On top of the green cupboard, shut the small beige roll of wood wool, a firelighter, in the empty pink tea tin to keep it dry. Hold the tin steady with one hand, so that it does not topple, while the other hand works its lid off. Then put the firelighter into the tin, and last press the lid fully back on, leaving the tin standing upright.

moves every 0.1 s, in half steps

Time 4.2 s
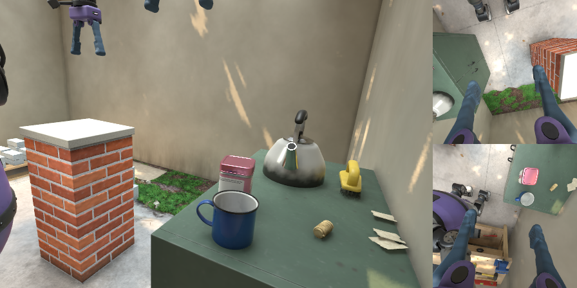C515 R481472370500600500589500455100e452444300 L400489452500600500411500545100e321449447

hold
R502504500 L502504496498496502500
R504510502e514510497 L507508491494492503500
R510518503500498500500e528522497 L516518482487484505500
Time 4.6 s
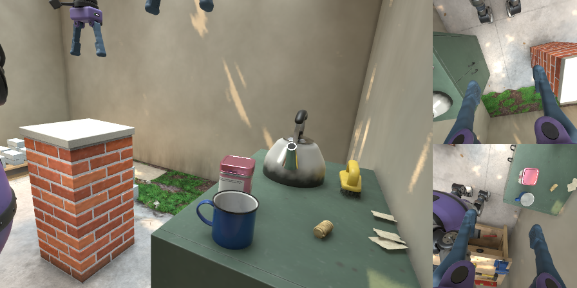C515 R481473370500600500589500455100e454445300 L401491450499600497409500541100e322449447

R514526505e530524497 L525526472481476506500
R517536506500496500500e524520499 L534536463475468507500
R521542508500496500500 L539542456471460509500
R523548510500496500500 L541546452467458507500e536546520
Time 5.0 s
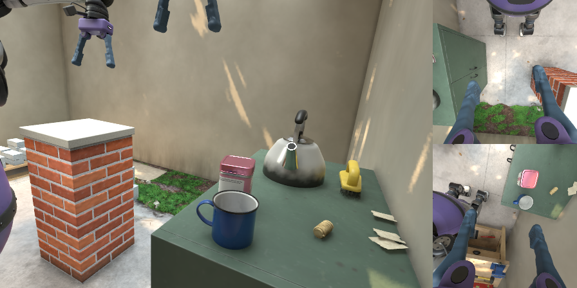C515 R486482372500600499590499457100e459449300 L409499442497597476401500515100e330455448

R527554511500494500500 L545546453465456504500e526562535
R531556513500494500500 L545544453466456500500e517574546
R531556513500494500500 L545544453466456498500e509582549
R531558511500494500500 L545544453464456494500e499574544
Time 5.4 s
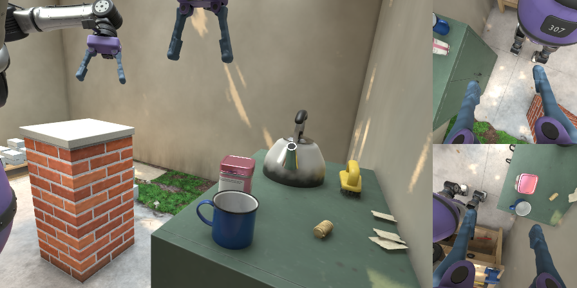C515 R492494374500600499592500462100e465454301 L419509431509587452402500482100e335470457

R533558512502494500500 L547544453465456490500e490572541
R533556512502496500500 L547542453467456488500e484570539
R533556512500496498500 L547542455467456486500e482560532
R533554512500494498500 L547544457470456483500e477550528
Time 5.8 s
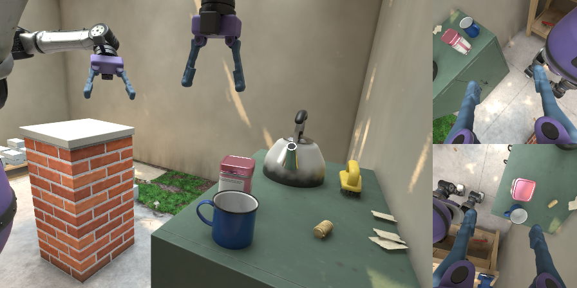C515 R499507377500600500594500465100e471459302 L430519421535572439413500450100e332485465

R533554512500494500500 L549544459470456479500e477546524
R535554512500494500500 L549546459472456477500e480536518
R537556512500494498500 L548548463474456477500
R535554512500496498500 L548546463476456475500
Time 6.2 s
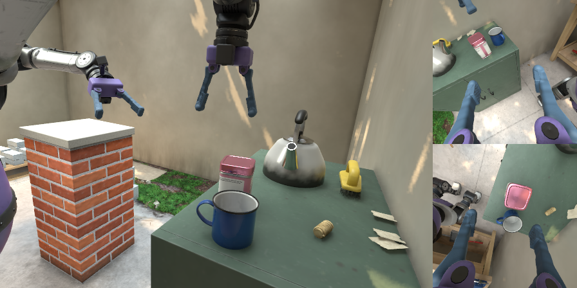C515 R507519380500600499595500470100e476463306 L441529412565551444435499424100e329493468

R533550512502496500500 L546546465481456472500
R531546511502496500500 L544546466483458470500
R529542509500496498500 L541546472485460470500e564444448
R523536507 L538546480489462473500e572478445
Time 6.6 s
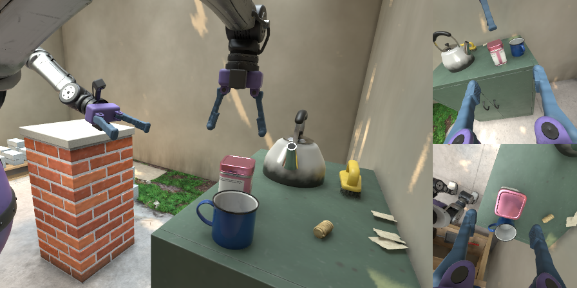C515 R513528382500600499596500472100e480467310 L450537405586530459457499410100e338486462

R519528508 L535548492493464475500e570512451
R515522508 L527540495496472479500e550534469
R510514505 L518530498499484490500e528540487
R506508503 L512522499e512534497
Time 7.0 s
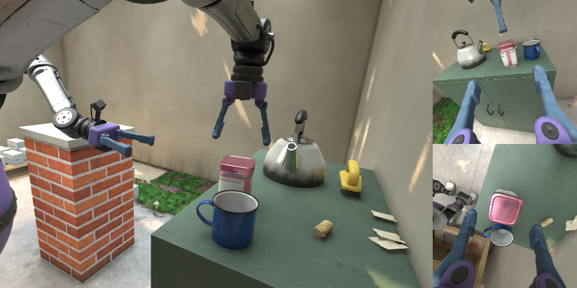C515 R517533384500600500596500472100e482469312 L456546404596516477476500403100e349492455

hold
L500504498500500500500
L500500500
hold
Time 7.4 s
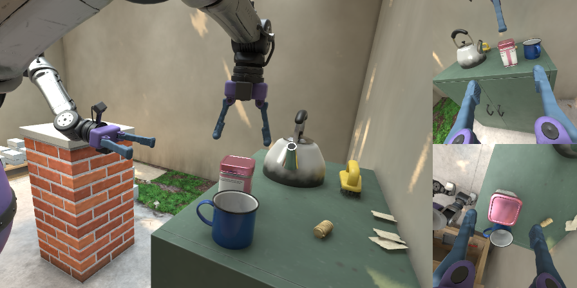C515 R517534384500600500596500472100e482469313 L457547404596516477476500403100e349495455

R500500500
hold
R502508502500498500500
R503526510
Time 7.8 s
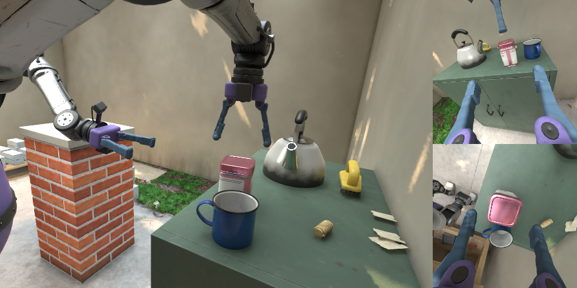C515 R517535384500600500596500473100e482469313 L457547404596516477476500403100e349494455

R504544517500498500500
R503560514
R501564506
R502552502
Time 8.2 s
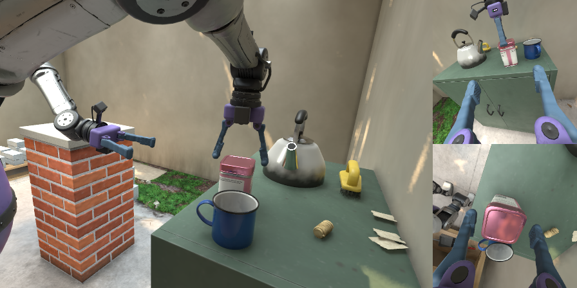C515 R517546387500600499597500474100e485473316 L457547404596516477476500403100e349494455

R500536500
R500522500e502502504
R500512500
hold
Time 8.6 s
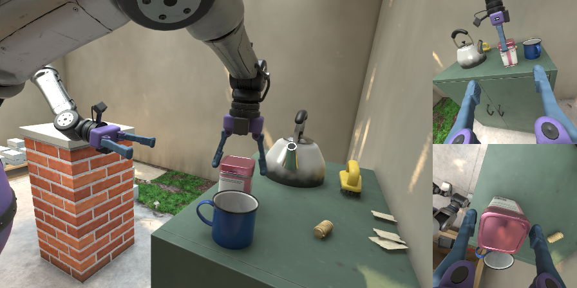C515 R518552387500600500597500474100e485474317 L457547404596516477476500403100e349494455

hold
R500500500500500500460
hold
hold
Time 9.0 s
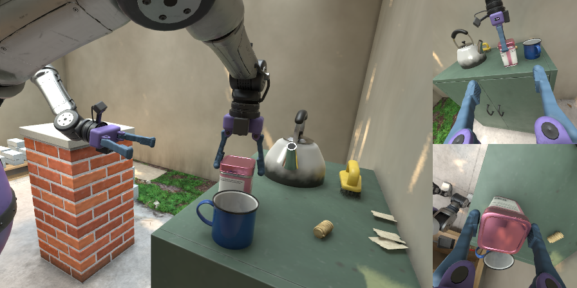C515 R518552387500600500597500474090e485474317 L457547404596516477476500403100e349494455

hold
hold
hold
R500500500500500500514
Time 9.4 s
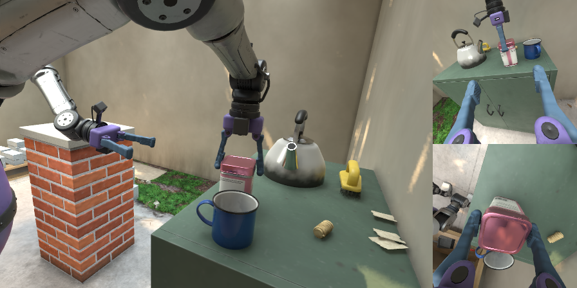C515 R518552387500600500597500474086e485474317 L457547404596516477476500403100e349494455

hold
hold
hold
R500498498
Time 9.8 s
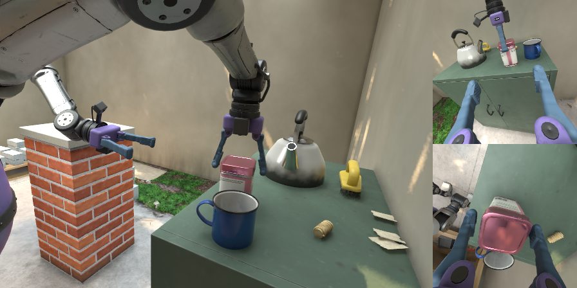C515 R518552387500600500597500474100e485474317 L457547404596516477476500403100e349494455

R499492494
R497486492
R497486492
R497490494
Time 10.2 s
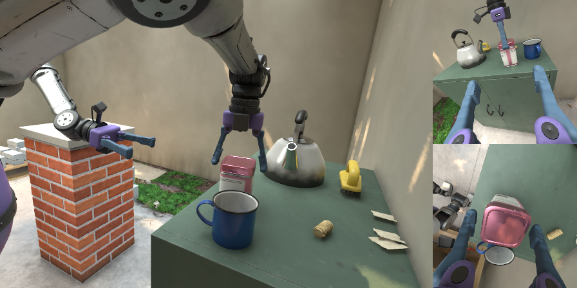C515 R517549385500600500597500474100e485474315 L457547404596516477476500403100e349494455

R498496496
R500498498
hold
hold
